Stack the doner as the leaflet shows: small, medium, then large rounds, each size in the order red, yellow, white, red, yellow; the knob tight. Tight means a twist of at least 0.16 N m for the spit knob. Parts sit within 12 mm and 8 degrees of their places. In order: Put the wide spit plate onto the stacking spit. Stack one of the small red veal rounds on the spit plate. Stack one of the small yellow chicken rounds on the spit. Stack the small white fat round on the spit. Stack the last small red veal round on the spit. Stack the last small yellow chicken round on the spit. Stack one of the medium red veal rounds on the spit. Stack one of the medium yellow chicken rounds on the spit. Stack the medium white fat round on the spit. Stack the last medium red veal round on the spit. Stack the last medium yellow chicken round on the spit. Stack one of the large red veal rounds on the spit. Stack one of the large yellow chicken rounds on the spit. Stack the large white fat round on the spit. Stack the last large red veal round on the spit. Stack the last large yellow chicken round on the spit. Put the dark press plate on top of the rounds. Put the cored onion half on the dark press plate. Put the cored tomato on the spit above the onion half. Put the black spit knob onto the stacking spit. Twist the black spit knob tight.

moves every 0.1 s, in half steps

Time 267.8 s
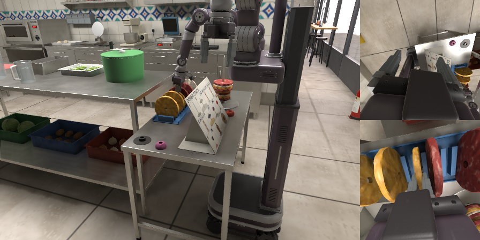C525 R491628633484598506532500595014e530509624 L531544458495600492425501566094e566449512

R510428499
R554430483495500493500
R603454465494500483500
R629474457492500482500
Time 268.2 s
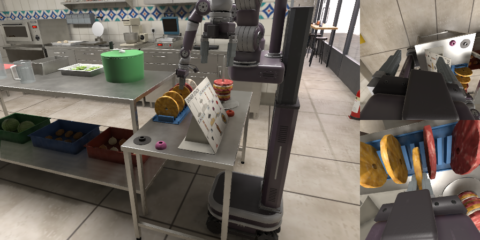C525 R499616630487599504532500595014e535495622 L531544458495600492425501566094e566449512

R631482458493500484500
R603474465496500495500e520456486 Le499500502
R577462475501500505500e523452484
R561458482505500512500e530452480
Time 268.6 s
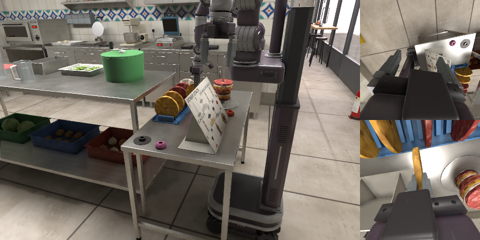C525 R524610621491600502532501595014e541484619 L531544458495600492425501566094e566449512

R541440489509500521500e543444478 Le499500497
R514410496515500534500e569426473
R486390508514502543500e592420477
R467390518511502548500e604434491 Le502502504
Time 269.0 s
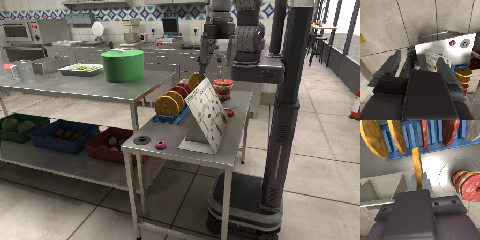C525 R528592620468594511533500595014e555469613 L531544458495600492425501566094e566450512

R458410536502504548500e596460514 Le500498500
R466442554489508542500e566490543 Le498496499
R482462568478510538500
R501470570469512533500
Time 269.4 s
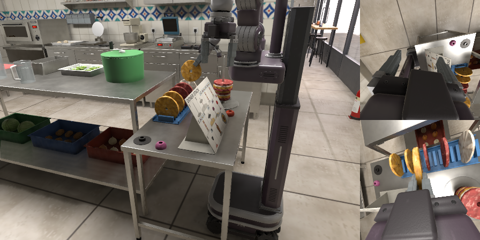C525 R521578629442581509534514593014e570465622 L532544458495600492425501566094e566449512

R524470567467514529500
R542466563462516529500e551504583
R560460560458516529500e568508583
R580456558454518531500e586510580
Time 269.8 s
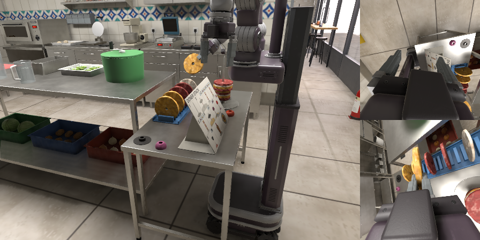C525 R529570645423564494536551578014e581466640 L531544458495600492425501566094e566449512

R593454554453520533500e602518575
R605454549450522534500
R615458546450522534500
R619468541450524534500
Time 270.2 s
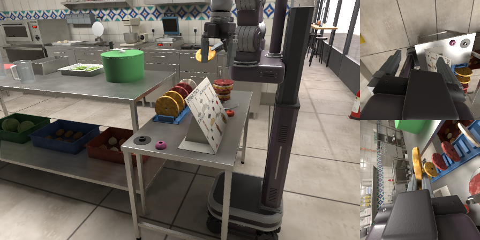C525 R553561655409539488529583548014e606470655 L532544458495600492425501566094e566449512

R621482535450524534500
R618498531450524534500
R602516527456522528500
R574532520465516521500
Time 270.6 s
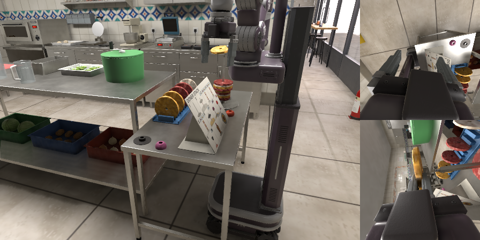C525 R579560662401513495512599510014e635484661 L532544458495600492425501566094e566449512

R537530512479510513500
R510516506
hold
hold
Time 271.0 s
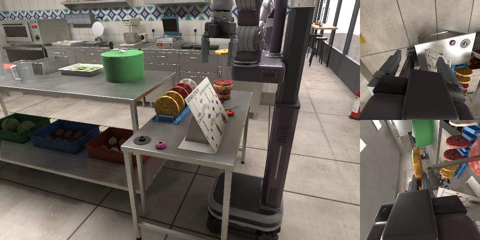C525 R585564664400507499507600500014e642492663 L532544458495600492425501566094e566449512

hold
hold
hold
R497500498
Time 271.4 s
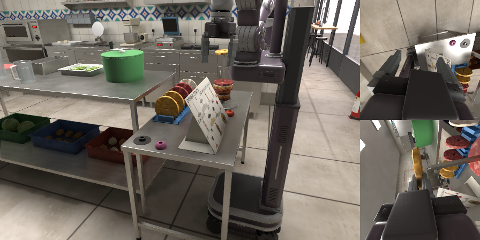C525 R584564664400507499507600500014e641492663 L532544458495600492425501566094e566449512

hold
hold
hold
R499506502
R499516502
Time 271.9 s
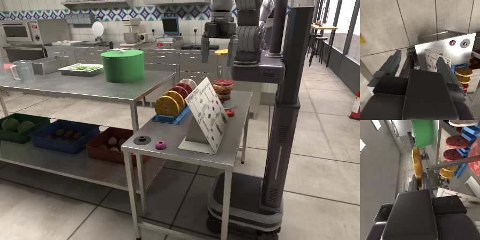C525 R584565664400507498507600500014e642492663 L532544458495600492425501566094e566449512

R498528499499502502500
R498542499
R498564499
R498584499
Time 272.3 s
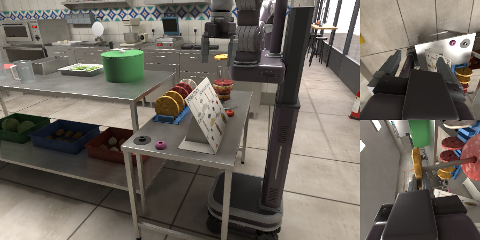C525 R584575664400506499506600500014e644503667 L532544458495600492425501566094e566449512

R498598499500500500500
R498606499
R497604498
R497594498
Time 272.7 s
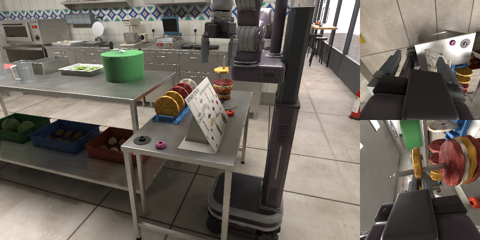C525 R584597664400505499505600500014e647526670 L532544458495600492425501566094e566449512

R497570498
R498546499499500497510
R498524499499500497506
R497510501
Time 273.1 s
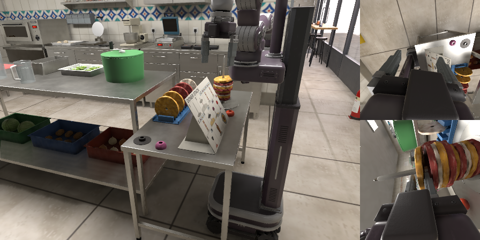C525 R584608664400506498506600500025e646537670 L532544458495600492425501566094e566449512

hold
hold
hold
hold
hold
